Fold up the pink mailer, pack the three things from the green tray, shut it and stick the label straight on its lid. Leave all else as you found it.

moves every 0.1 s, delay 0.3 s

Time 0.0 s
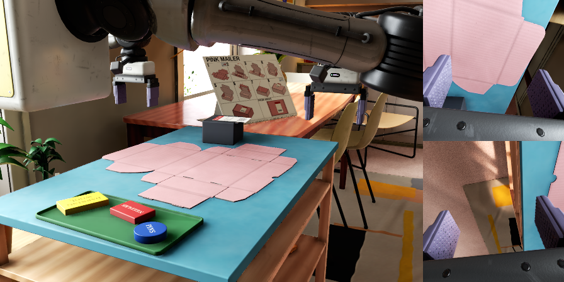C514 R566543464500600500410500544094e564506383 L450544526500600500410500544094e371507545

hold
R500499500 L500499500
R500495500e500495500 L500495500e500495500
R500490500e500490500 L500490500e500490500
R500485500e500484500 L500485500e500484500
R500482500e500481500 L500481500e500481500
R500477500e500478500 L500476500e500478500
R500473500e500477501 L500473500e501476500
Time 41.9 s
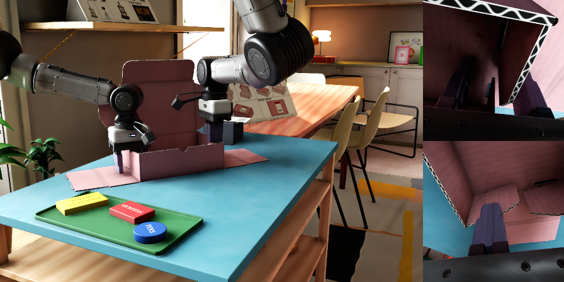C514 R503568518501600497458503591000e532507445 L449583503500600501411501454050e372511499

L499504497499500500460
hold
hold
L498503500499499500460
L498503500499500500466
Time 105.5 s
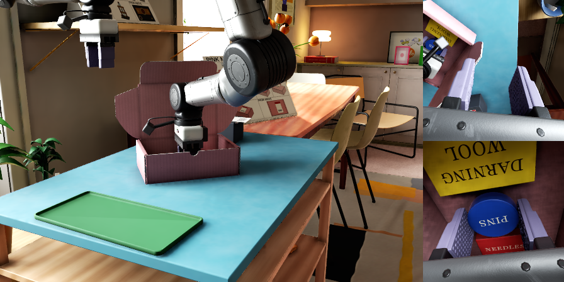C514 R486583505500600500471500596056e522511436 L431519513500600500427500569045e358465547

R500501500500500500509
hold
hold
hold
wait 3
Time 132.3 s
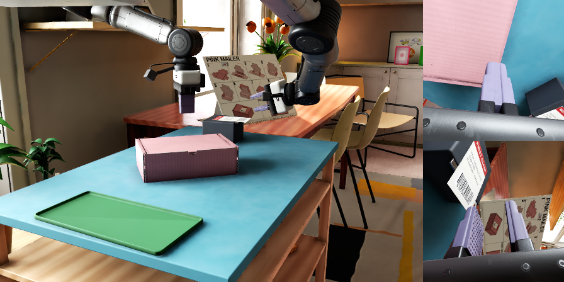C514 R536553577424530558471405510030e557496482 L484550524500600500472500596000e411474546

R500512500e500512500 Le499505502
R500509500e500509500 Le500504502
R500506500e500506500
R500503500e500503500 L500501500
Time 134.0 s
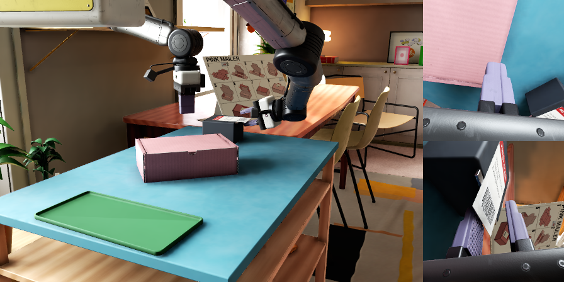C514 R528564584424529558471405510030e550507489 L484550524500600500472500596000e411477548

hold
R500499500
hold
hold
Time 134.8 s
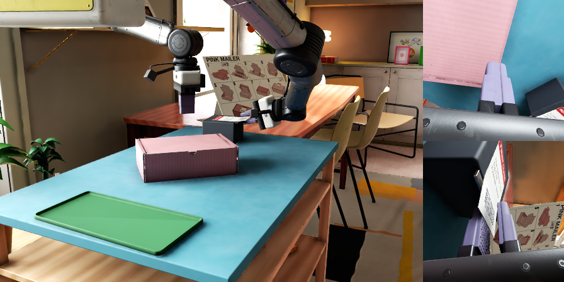C514 R528564584424529559471405509005e551507489 L484550524500600500472500596000e411478548

hold
hold
hold
R500500501500500500500
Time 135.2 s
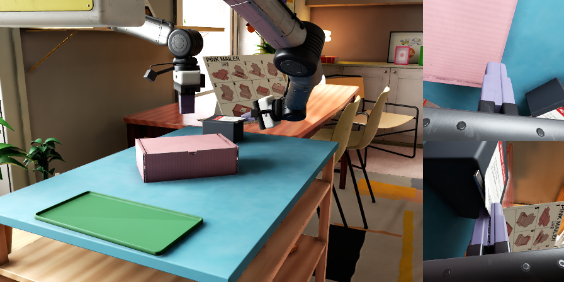C514 R528564584424529559471405510000e551507489 L484550524500600500472500596000e411478548

hold
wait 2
R500488501
R499476499
R497467491
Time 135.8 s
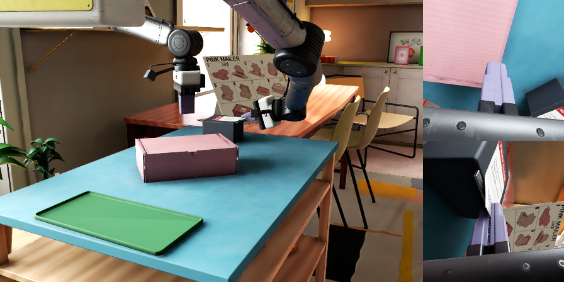C514 R528564584424529559471405510000e551507489 L484550524500600500472500596000e411478548

R496467479500501500500
R493475467500504500500
R491487458500508501500
R490496455500511501500
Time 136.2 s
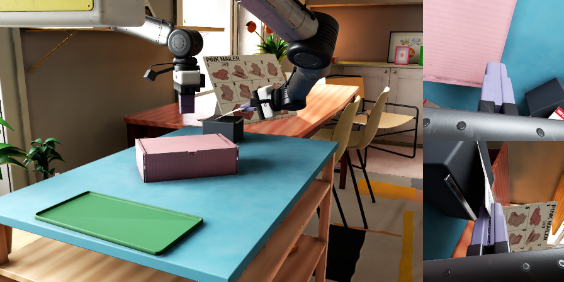C514 R527552580425529559471405510000e561500481 L485550525500600500472500596000e411478548

R491499455501514501500
R492499456501515501500
R492500458501515501500
R492500461501513501500e498513451
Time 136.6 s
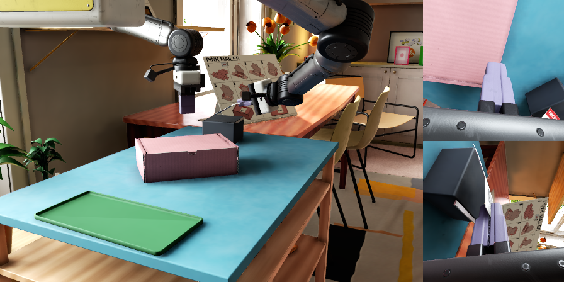C514 R523549563435529570473405514000e570497460 L484550524500600500472500596000e411478548

R492500466501512501500e493516454
R493500468501511502500e487520453
R493501468502511502500e480525450
R494501467502511501500
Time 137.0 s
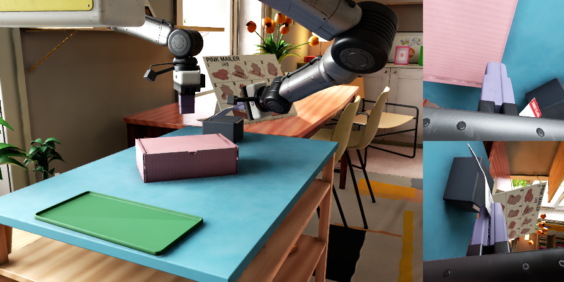C514 R520549546450527582477404518000e570502439 L484550524500600500472500596000e411478548

R492501466502512501500
R489500463502513501500
R483501461502515502500e440533438
R477502461503516502500
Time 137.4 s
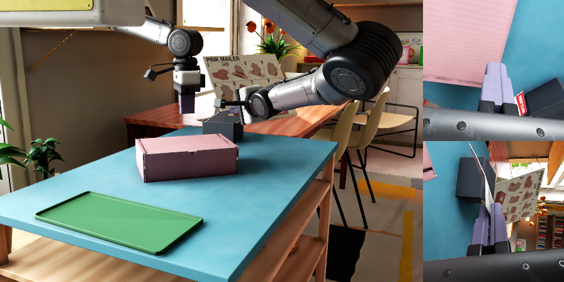C514 R517549533463525590482403519000e559513418 L485550524500600500472500596000e411477548

R472502465503516502500
R469501468503516502500
R467501471503515502500
R466504471503514502500
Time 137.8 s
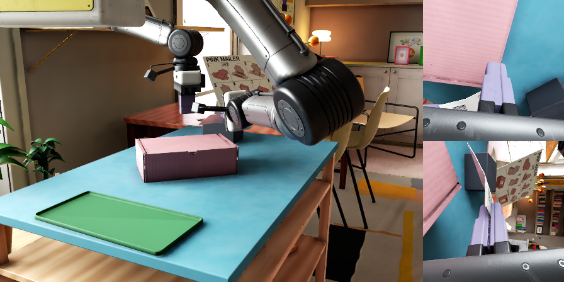C514 R508549517483521596489403519000e531526393 L485550524500600500472500596000e411478548

R469508474503511502500
R476513480502506501500
R485514488
R494509495
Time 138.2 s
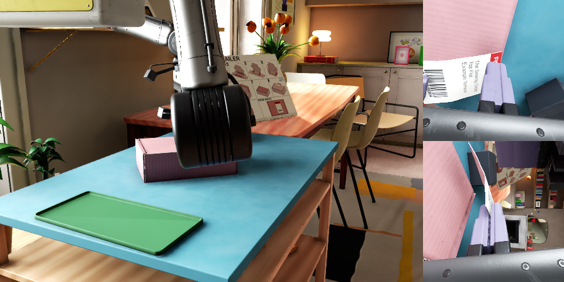C514 R495551505502517599495402517000e493527379 L484550524500600500472500596000e411478548

hold
hold
hold
R502508499 L501510496
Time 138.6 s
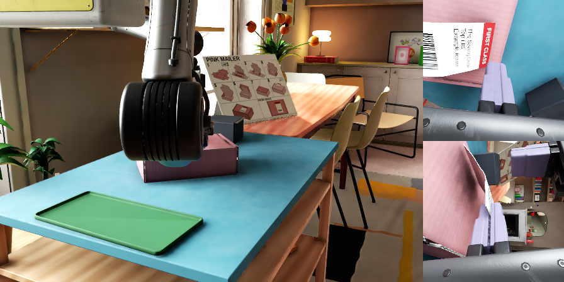C514 R491555502503516599495401516000e486526377 L485550524500600500472500596000e411478548

R503516497 L503521493
R503520495 L503529491
R503519495 L503531492
R502512498 L501530494
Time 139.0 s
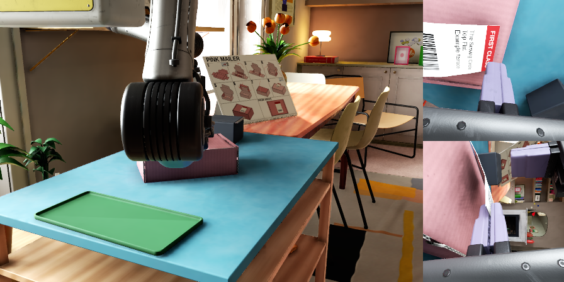C514 R491558501503516599495401516000e487526378 L485554523500600500472500596000e412480547

L501526497
L500516499
hold
hold
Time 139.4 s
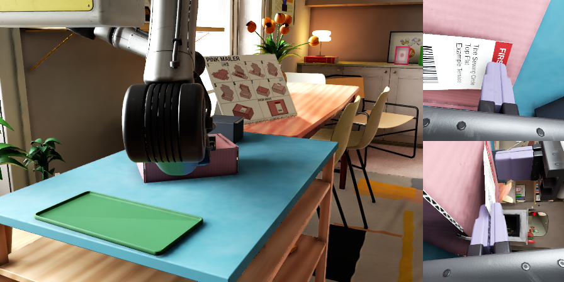C514 R492563500503516599495401516000e487527378 L486566520500600500472500596000e414488543

R500500499499500500510
R500500499500500500509
R500500500500500500500
hold
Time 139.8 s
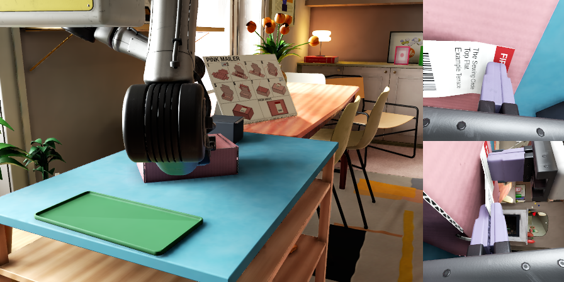C514 R492563500503516599495402517000e487527378 L486567520500600500472500596000e414489542

hold
hold
hold
R500499499
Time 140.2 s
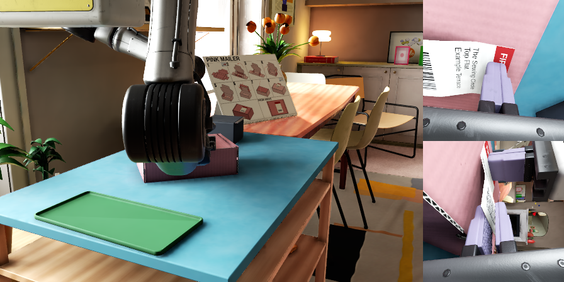C514 R492563500503516599495402517009e487527378 L486567520500600500472500596000e414489542

R500498498
R500497489
R501495479
R507491471
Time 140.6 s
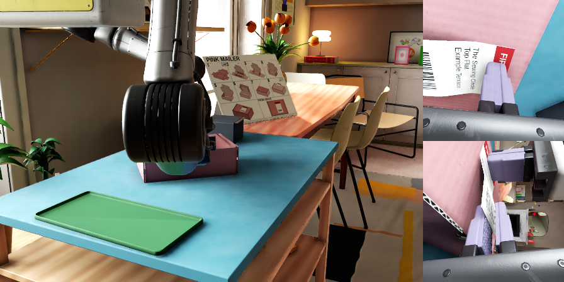C514 R492563500503516599495401516009e487526378 L486567520500600500472500596000e414489542

R515487471 L500504500
R526484478 L500497499
R532482487 L502491495e503492502
R531484493 L506490483
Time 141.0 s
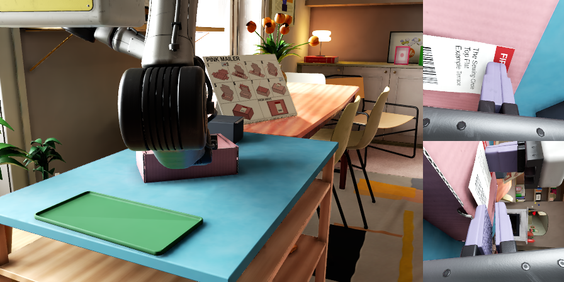C514 R495559490503517599495402517009e489518370 L486567520500600500472500596000e414489542

R525488495 L509496472
R514493496 L507507475
R505498498 L503515488
L500512498
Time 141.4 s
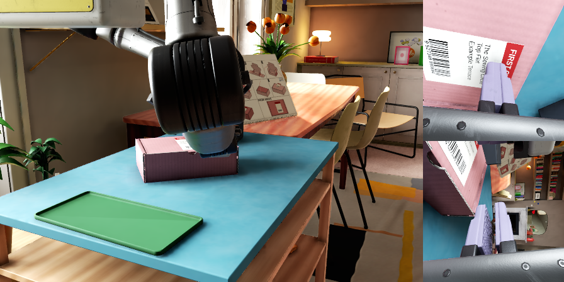C514 R507553486503517599495402517009e499512365 L488564514500600500472500596000e417487541

L499504500
L499497499
L501489495
L505489483
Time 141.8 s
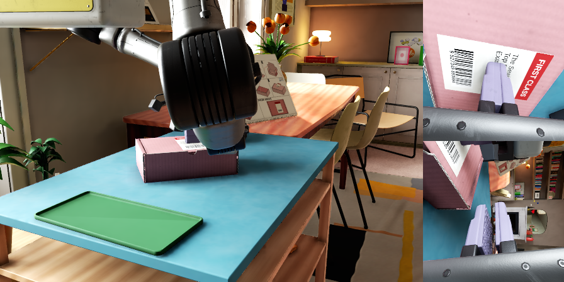C514 R508552486503516599495401517009e500511365 L489567511500600500472500596000e419490539

L509496474
L507508477
L503516488e502520489
L500513497e497518492
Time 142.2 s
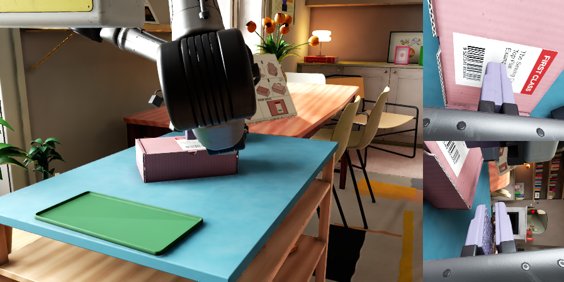C514 R508552486503516599495401517009e500512365 L491564505500600500472500596000e421490538

L499504500
L499496500
L499488500
L500488501
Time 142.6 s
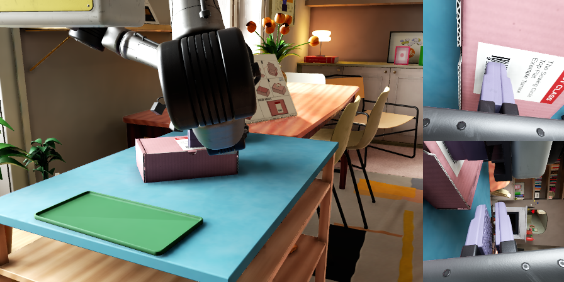C514 R508552485503516599495401517009e500511365 L491567502500600500472500596000e422494535

hold
hold
hold
R502495499500500500540 L499490500500500500540
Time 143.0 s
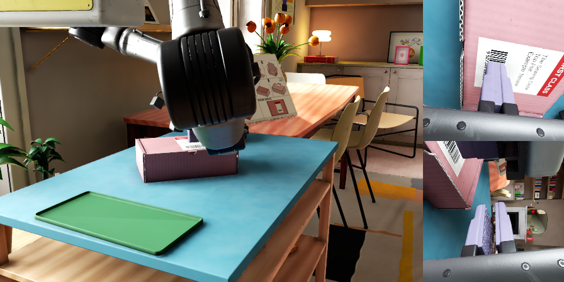C514 R508552485503516599495402517009e500511365 L491564502500600500472500596000e421493536

R504489498500500500540 L497478502500500500540
R507483496500500500540 L492466507500500500540
R509479495500500500540 L486461512500500501540
R509477495500500500540 L478462518500500501540e479474522
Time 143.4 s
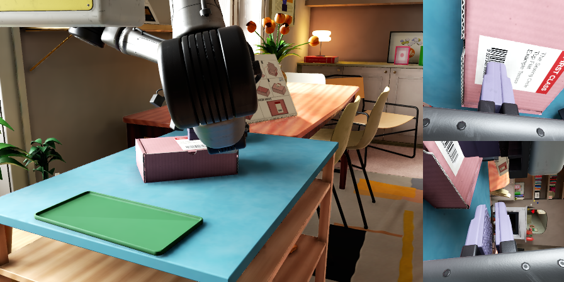C514 R509550485503517599495402517009e501510365 L491560502500600500472500596004e421491538

R510478495500500500540 L474468522500500500540e473476522
R508481496500500500540 L475476520500500500540e473482518
R505485497500500500535 L481484515500500500540e480487512
R503492498 L490492508e489494506
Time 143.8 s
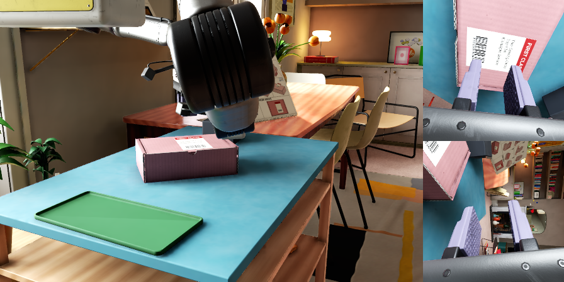C514 R513541483503517599495402517045e505504361 L483544509500600500472500596040e412481546

hold
hold
hold
hold
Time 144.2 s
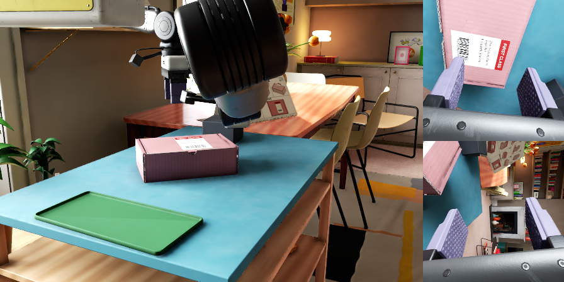C514 R515537482503517598495402517080e506501360 L478540513500600500472500596076e406478549

hold
hold
hold
hold
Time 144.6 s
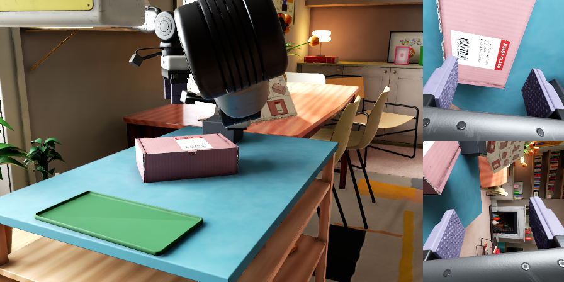C514 R515537482503517599495402517080e506501360 L478540513500600500472500596080e406478549

hold
hold
hold
hold
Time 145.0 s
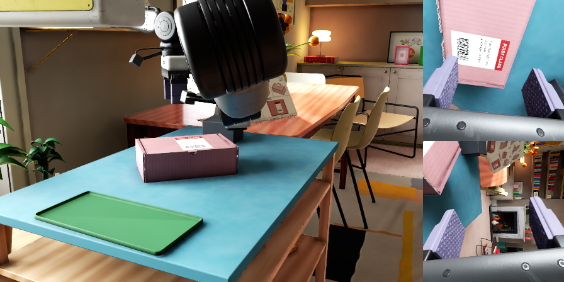C514 R515537482503517599495402517080e506501360 L478540513500600500472500596080e406478549

done
